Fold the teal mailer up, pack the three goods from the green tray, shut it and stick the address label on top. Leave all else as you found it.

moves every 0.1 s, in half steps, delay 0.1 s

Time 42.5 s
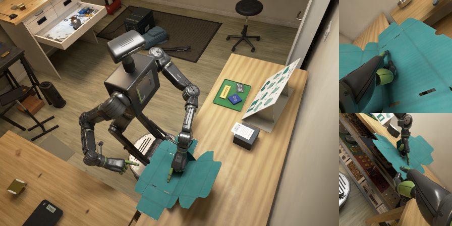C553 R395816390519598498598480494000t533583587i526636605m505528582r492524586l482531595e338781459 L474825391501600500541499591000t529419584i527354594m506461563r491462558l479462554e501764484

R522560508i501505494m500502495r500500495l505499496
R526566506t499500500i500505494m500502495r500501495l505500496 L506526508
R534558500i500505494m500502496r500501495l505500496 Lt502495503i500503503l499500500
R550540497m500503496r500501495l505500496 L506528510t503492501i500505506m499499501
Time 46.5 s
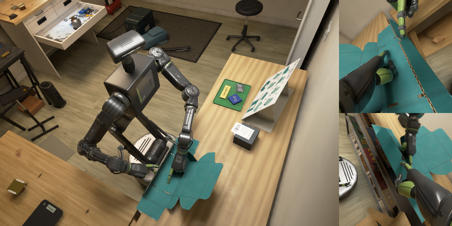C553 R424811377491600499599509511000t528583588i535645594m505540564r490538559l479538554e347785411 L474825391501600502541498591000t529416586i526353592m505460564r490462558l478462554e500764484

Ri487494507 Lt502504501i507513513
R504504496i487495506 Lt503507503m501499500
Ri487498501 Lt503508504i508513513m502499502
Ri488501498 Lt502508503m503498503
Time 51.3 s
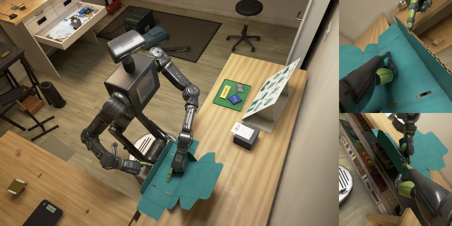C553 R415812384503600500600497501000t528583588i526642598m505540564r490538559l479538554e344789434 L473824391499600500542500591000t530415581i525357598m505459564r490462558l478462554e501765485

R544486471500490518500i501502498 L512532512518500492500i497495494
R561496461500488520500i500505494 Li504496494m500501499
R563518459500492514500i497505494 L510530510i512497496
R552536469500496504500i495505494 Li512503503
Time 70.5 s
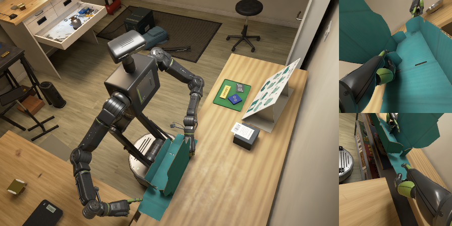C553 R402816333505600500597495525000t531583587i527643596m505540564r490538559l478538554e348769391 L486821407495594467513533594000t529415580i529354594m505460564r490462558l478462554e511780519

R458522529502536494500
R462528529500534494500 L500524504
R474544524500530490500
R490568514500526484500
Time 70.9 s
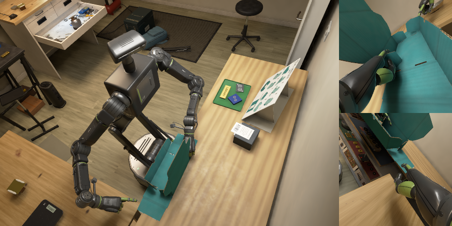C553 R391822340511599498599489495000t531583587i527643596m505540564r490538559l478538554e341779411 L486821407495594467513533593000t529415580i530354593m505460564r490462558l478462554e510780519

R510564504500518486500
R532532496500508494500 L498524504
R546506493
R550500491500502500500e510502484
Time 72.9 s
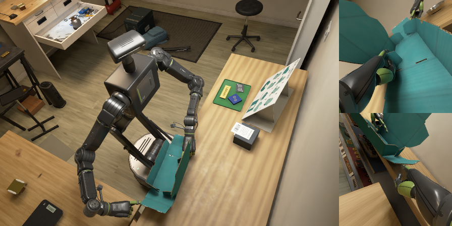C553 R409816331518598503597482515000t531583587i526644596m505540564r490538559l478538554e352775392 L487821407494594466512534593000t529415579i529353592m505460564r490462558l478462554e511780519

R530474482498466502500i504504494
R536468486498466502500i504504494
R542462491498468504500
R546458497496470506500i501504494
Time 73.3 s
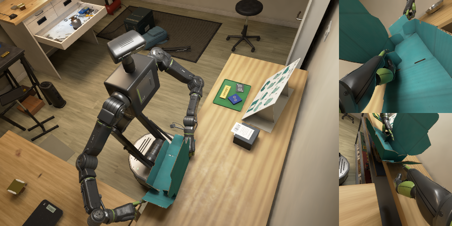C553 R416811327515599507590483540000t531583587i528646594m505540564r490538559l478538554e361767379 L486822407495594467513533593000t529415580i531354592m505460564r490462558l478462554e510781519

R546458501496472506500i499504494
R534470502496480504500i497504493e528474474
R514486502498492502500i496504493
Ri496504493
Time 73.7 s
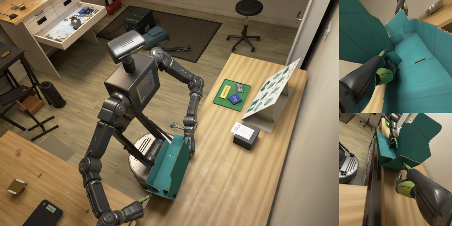C553 R425803326509599506581489558000t531583587i528648591m505540564r490538559l478538554e369760371 L486822407495594467513533593000t529415580i531354592m505460564r490462558l478462554e510781519

Ri498504493
Ri502504494
Ri506503494
Ri510502495
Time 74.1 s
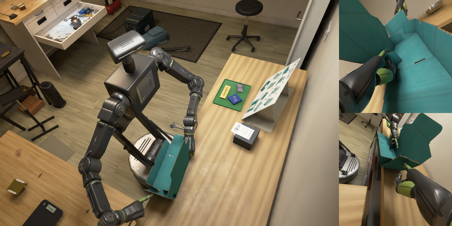C553 R425802326509599506581489558000t531583587i524649589m505540564r490538559l478538554e369760371 L486822407495594467513533593000t529415580i531354592m505460564r490462558l478462554e510781519

R500496504i512501497
Ri511501497
R500498506i506501497
Ri499501499
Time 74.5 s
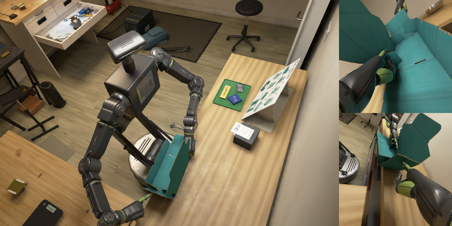C553 R425802326510599507581488558000t531583587i534649590m505540564r490538559l478538554e369760371 L486822407495594467513533593000t529415580i531354592m505460564r490462558l478462554e510781519

Ri491499502
R506494508498498502500i487494507
R518480522496496506500i487492509
R532470534494492508500i489489511
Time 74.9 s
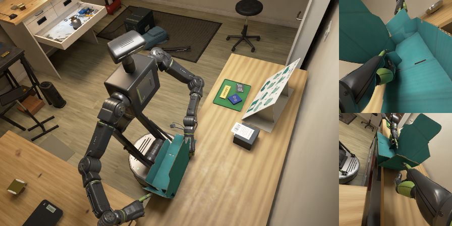C553 R426801327509599506580490559000t531583587i523644595m505540564r490538559l478538554e368759371 L486822407495594467513533593000t529415580i531354592m505460564r490462558l478462554e510781519

R544468537494486508500i497493508
R547476539494486506500i508500502
R541490547496490504500i513511491
R535504554500494500500i513513489
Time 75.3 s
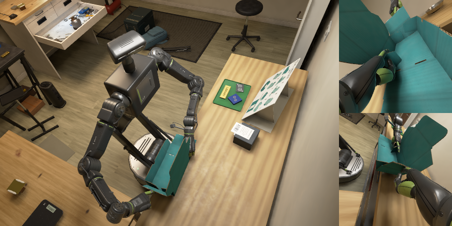C553 R434796334502600502576497565000t531583587i518626612m505540564r490538559l478538554e369758370 L486822407494594466513534593000t529415580i531353591m505460564r490462558l478462554e511781520

R533510560i513513490 Li493504507
R535514562502496498500i513513489 Li490504506
R533522560i513512489 Li489504506
R527526550i509511490 Li489511513
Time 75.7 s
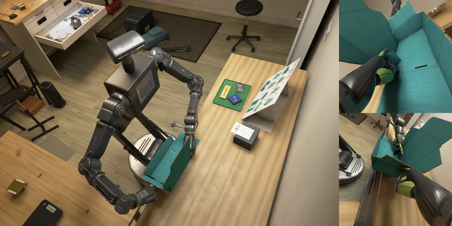C553 R440800345503600502574496567000t531583587i527618618m505540564r490538559l478538554e368763373 L486821408493593463512537592000t529416581i527351589m505460564r490462558l478462554e510781521

R516518536i504515491 Li490511512
Ri495516491 Li495508510r499500501
R502500504498500500500i490514488 Li512495495
R496494494i489512489 Li510495495m501500501
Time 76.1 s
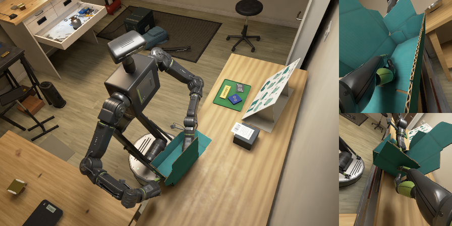C553 R442803350503600503574496567000t531583587i531629611m505540564r490538559l478538554e368765374 L486825408495595468513532594000t529415580i517362603m505460563r490462558l478462554e510781519

R484480472502500496500i489509491 Li507495494
R486482474i493506493 Li500497496r500500499
Ri502505494
Ri508505495 Li500497496
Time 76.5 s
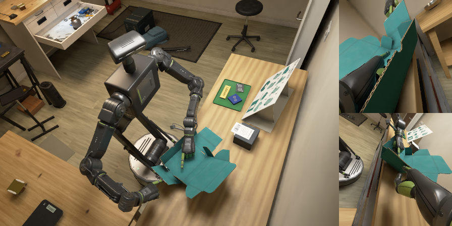C553 R441801345504600504574494567000t531583587i518642598m505540564r490538559l478538554e368763373 L486825407496595471514530595000t529415580i527357598m506460564r490462559l478462554e510781518

Ri513504495
Ri513503494
R494492494500500498500i508502497 L498496502498500500500
R488484478502500498500i499500500 L498494502
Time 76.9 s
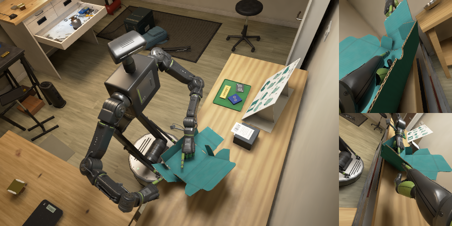C553 R441801345504600503574494567000t531583587i533646593m505540564r490538559l478538554e368763373 L486825407496596471514530595000t529415580i527356596m506460564r490462558l478462554e510781518

R481480458502502496500i494500501 L498494504498500502500
R471482440500502492500i494498503
R463486431498500490500i497497503
R459490429496500492500i499500501
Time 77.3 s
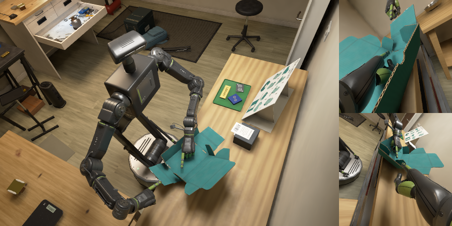C553 R437798336508600504574491567000t531583587i528646594m505540564r490538559l478538554e370761371 L486824408495595470513531594000t529415580i527356596m506460564r490462558l478462554e510781519

R459492427494502492500i500503497 L500498502
R461492427492502492500i500503497
R471492450494502494500i500499501
R488494482i500499501
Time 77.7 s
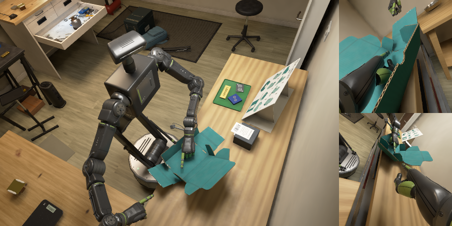C553 R427796318516599501574487566000t531583587i527645595m505540564r490538559l478538554e378756367 L486824407495595470513531594000t529415580i527356596m506460564r490462558l478462554e510781519

R498498500i500499502
hold
hold
Ri500502498
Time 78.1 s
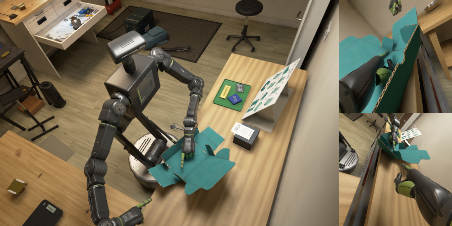C553 R426796316516599500574488566000t531583587i527643598m505540564r490538559l478538554e378756366 L486824408495595470514531594000t529415580i527355596m506460564r490462558l478462554e510781519

R498496504
hold
R498496506i500499501
hold
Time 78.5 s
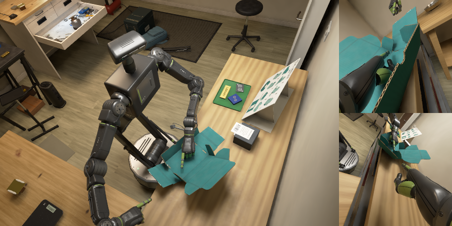C553 R426796316516599500574488566000t531583587i527645595m505540564r490538559l478538554e378756366 L486824407495595470513531594000t529415580i527355596m506460564r490462558l478462554e510781519

hold
Rt500500499
Rt500498502i500498503m500500501
Rt499484521i499489512m500498514
Rt494452538i498479519m500513543r500500502l501500501
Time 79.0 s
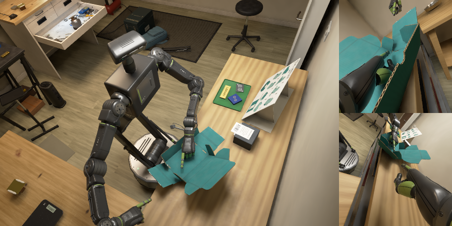C553 R426796317516599500574488566000t531580592i527641601m505539568r490538559l478538554e378756367 L486824407495595470514531594000t529415580i527355596m506460564r490462558l478462554e510781519

Rt488422534i497472521m500547557r500500503l501501503
Rt486425516i498473516m501559543r500502506
Rt490448500m501548517l501500502
Rm501526502l501500502
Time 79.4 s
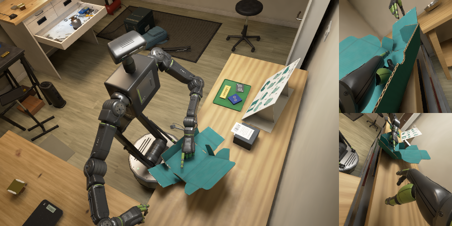C553 R426796317516599500574488566089t517497626i524608623m506593625r490539564l479538557e378756367 L486824407495595470514531594000t529415580i527355596m506460564r490462558l478462554e510781519

Rt498491497m500513500
Rm500507500r500501501
Rl500501501
Rt500499500
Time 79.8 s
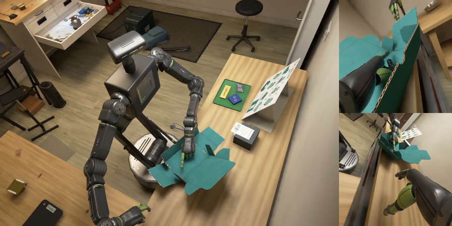C553 R426796317516599500574488566096t515489623i524606624m506606625r490540566l479538559e378756367 L486824407495595470514531594000t529415580i527355596m506460564r490462558l478462554e510781519

hold
hold
hold
R512488530502502502500t500507502i500490502m500493500 L508456496
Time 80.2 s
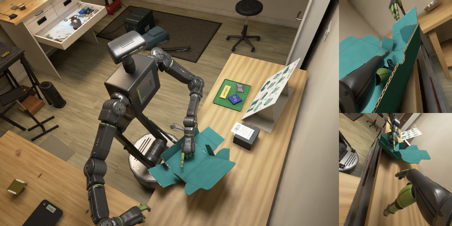C553 R426796317516599500574488566096t515488623i524606624m506606625r490541566l479539559e378756367 L486824407495595470514531594000t529415580i527355596m506460564r490462558l478462554e510781519

R525480556504504502500t500512502i500484502m500488500 L518414492
R531478566506506502500t500511501i500486501m500488500 L522398504
R531478566506506502500t500511500i500490500m500488500e470506512 L526406522502502498500
R533476564506506502500t500509499i500491499m500488500 L537426545506508498500
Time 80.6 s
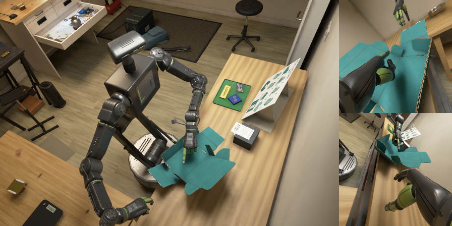C553 R433792329514599503577487563075t515501625i524589626m506592625r490541566l479539559e369758370 L491805408496595470514530594000t529415580i527355596m506460564r490462558l478462554e517771519

R533476564506506504500t500510500i500491500m500488500 L551448565510512498500
R533478564506504504500t500504500i500496500m500495500 L557464575512512498500
R533480562506504502500t500504500i500497500m500496500 L559470579512512496500
R533484562504508502500t500503500 L559472579512514496500
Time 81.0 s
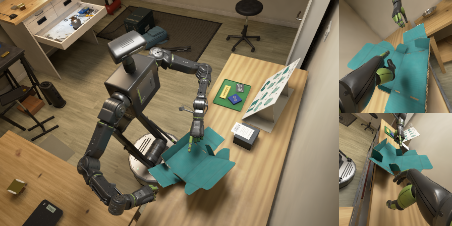C553 R441788342511599506579487559058t515509625i524582626m506582625r490541566l479539559e367760372 L504796423496598478522522595000t529415580i527355596m506460564r490462558l478462554e524760531

R535490562502510504500t500504500 L559472579512514498500
R537496563500510504500i500498500m500498500 L559474579512514498500e509464552
R539500563500510502500t500510499i499495500m500495499r500500498l500500498 L561476579512514498500e505468546
R541500563498510502500t500501500i499500500m500501500r500499500l501500500 L569482575510518498500e501478538
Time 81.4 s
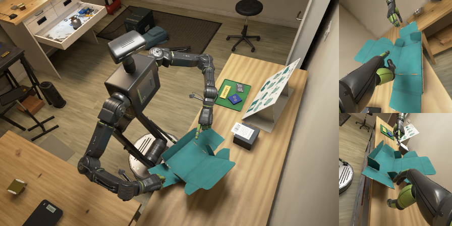C553 R450787356509599506584489553049t515514624i524579625m506579625r490541566l479539559e366763374 L517790441496599487533513594000t529415580i527355596m506460564r490462558l478462554e527752543

R541502561498512504500i500502500m500502500l500500501 L575492567506522498500
R541502561498512504500r500500501 L581504559502526500500
R543502561498512504500 L579512549498526502500
R549504567498516502500 L550510529496518502500
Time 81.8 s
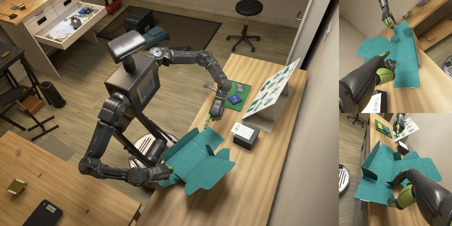C553 R460788369506600504589493545052t515514625i524580625m506580625r490540566l478539560e368762373 L535791453494599489549512586000t529415580i527355596m506460564r490462558l478462554e526752547

R557506575498522502500
R561508577498524502500
R561508577498524502500 L498498502
R557514573500526502500
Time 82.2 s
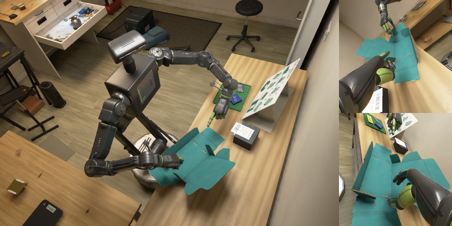C553 R471790382504600501595496531052t515514625i524580625m506581625r490540566l478539560e374764371 L537791454493599489552513585000t529415580i527355596m506460564r490462558l478462554e526752547

R551522567500530502500
R537532553498532502500
R522542536498534502500
R508550524500534502500
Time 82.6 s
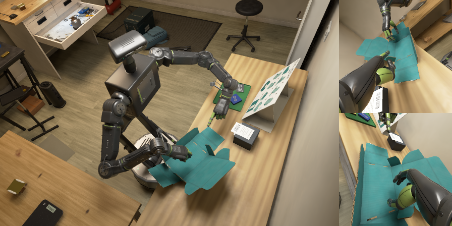C553 R482797395502600500600498509052t515514625i524580625m506581625r490540566l478539560e388774373 L537792454493599489552513585000t529415580i527355596m506460564r490462558l478462554e526752547

R502554518500534502500
R500558512500534502500
R500558510500532502500
R500548506500520500500
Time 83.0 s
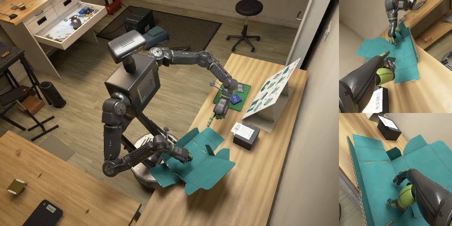C553 R482811399500600501598500480052t515514625i524580625m506581625r490540566l478539560e389785382 L537791454494599489552513585000t529415580i527355596m506460564r490462558l478462554e526752547

R500532502
R498516502
hold
hold
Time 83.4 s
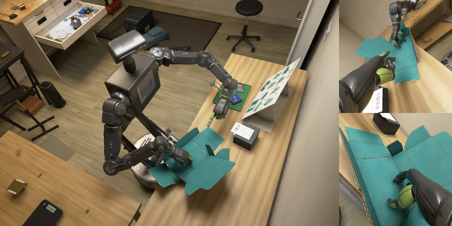C553 R482815399500600500597500477052t515514624i524580625m506580625r490540566l478539560e388787384 L537791454494599489552513585000t529415580i527355596m506460564r490462558l478462554e526752547

hold
R498504500
R496506498 L496498500
R488506492500496500500 L480498496500494500500
R478506482500490502500t499500500 L462502489498490500500
R472506476498488502500 L452502487496488502500
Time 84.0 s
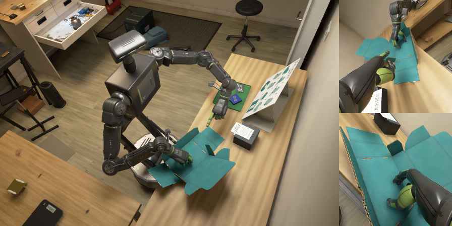C553 R482815398500600500598500479051t518515624i524580625m506581625r490540566l478539560e387786383 L534792454494599488549513586000t529415580i527355596m506460564r490462558l478462554e526753547

R470506476500488500500t497498500 L450502487496488502500
R470508476500488500500t496497500m500499501 L452502487498488500500
R472508474500488500500 L454502487498488502500e498500512
R472508476500488502500 L454502485496488502500e500496508
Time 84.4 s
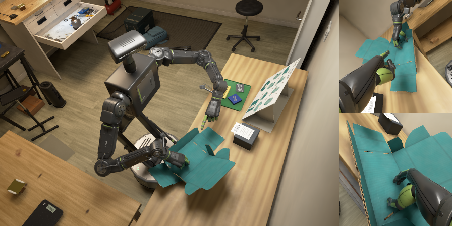C553 R476815393501600500599499488051t517515624i524581625m506581625r490540566l478539560e380780379 L524792451494599486541515590000t529415580i527355596m506460564r490462558l478462554e525754551

R470508474500488502500t496496500 L454504485496488502500e498502506
R470508474500488502500t496496500m500498500 L454504485496488500500
R470508474500488502500 L454502485498488500500
R470508476500488502500t498497500 L454502485498488502500
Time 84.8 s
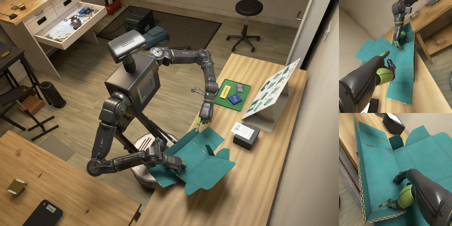C553 R471815387501600500600499498053t514513624i524581625m507581625r490540566l478539560e371770375 L513794447495598482531518593000t529415580i527355596m506460564r490462558l478462554e524755552

R470508476500490502500m499497500 L454504485496488502500
R470508476500490502500t499498500 L454504485496490500500
R470508476500488502500 L454502485496490500500
R470510476500488502500 L454502485496488502500
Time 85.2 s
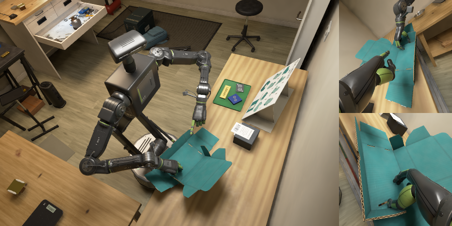C553 R466815383501600500600499507052t515514624i524581625m506580625r490540566l478539560e366760372 L503795444496598479523521595000t529415580i527355596m506460564r490462558l478462554e524757550

R472510478500488502500 L456502485498488502500
R480510484 L472500492
hold
Rt497496500
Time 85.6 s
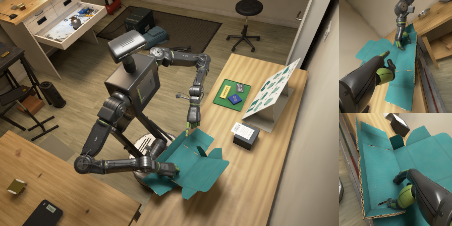C553 R462815380500600500599500512051t516515624i524581625m506579625r490540566l478539560e364755371 L497795442496597478518522596000t529415580i527355596m506460564r490462558l478462554e524760548

hold
Rt497495500
Rm500501501 L512500502502498500500
L548508505516496498500
Rt496495500m500502501 L580514509528492496500
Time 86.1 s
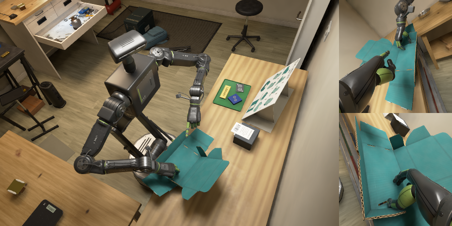C553 R462815380500600500599500512050t515514624i524580625m506578625r490540566l478539560e364755371 L500796442496598480517520596000t529415580i527355596m506460564r490462558l478462554e524758548

L592514507532492496500
L592518507532492496500
Rt496494500m500503501 L584528505532490496500
L574542505532486496500
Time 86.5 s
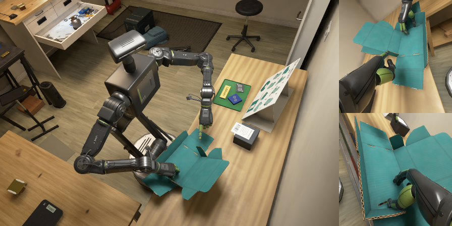C553 R463815380500600500599500512050t515514624i524580625m506578625r490540566l478539560e364755371 L520800445500600504511496599000t529415580i527355596m506460564r490462558l478462554e527752540

Rm500504502 L554566503528482496500e503498454
Rt496494501 L534576502522482498500
L514554502512490498500
Rm500505501 L502532504
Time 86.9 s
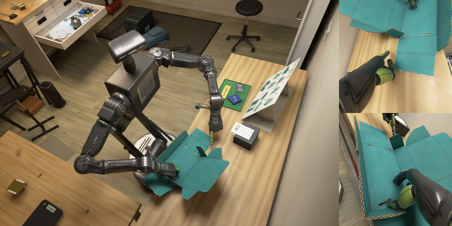C553 R463815380501600500599499512051t515514625i524580625m506578625r490540566l478539560e364754371 L531814446499597524499476597000t529415580i527355596m506460564r490462558l478462554e526754533

Rm500506501 L498522502
L496520502
Rt496493500m501506501
Rt496492499 Li500498497
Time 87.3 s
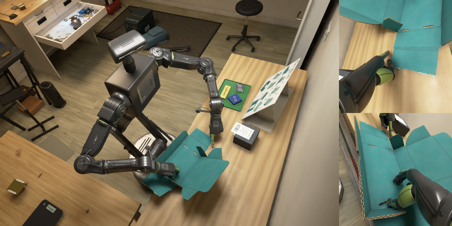C553 R462815380500600500599500512050t515515625i524580625m506579625r490540566l478539560e364755371 L531819447500597524499476597000t529415580i527355595m506460564r490462558l478462554e526756533

Li501496494
hold
Rm500506501 Li501496494
Rt496492500 L496500502i500498497
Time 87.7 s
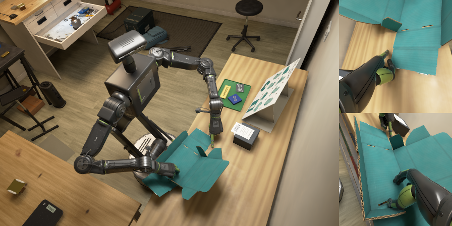C553 R463815380500600500599500511051t515514624i524580625m506580625r490540566l478539560e364755371 L531819447500597524499476597000t529415580i527352591m506460564r490462558l478462554e526756533

R494506500 L490500510i500501502
R494506500500496502500 L480502518500498500500i500503504
R494506500500490500500 L470500528500492500500i500503504
R494506500500486500500 L462500535500486500500i499504505
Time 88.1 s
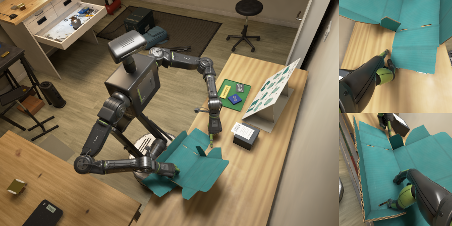C553 R462815379500600500599500513053t515513624i524580625m506581625r490540566l478539560e364754371 L528820449499597524497476597000t529415580i527352592m506460564r490462558l478462554e526757537

R496506502500484500500 L459500537500484500500i499507508
R496506502500484502500t499500500i500499500m501500500 L460500535502484500500i499508509
R496506502500484502500t501509499i500496499m500496499r500500498l501500498 L460500533502484500500i500510511
R498504502502484500500t502518498i499492499m500492499r500500497 L458504533502484500500i501511511
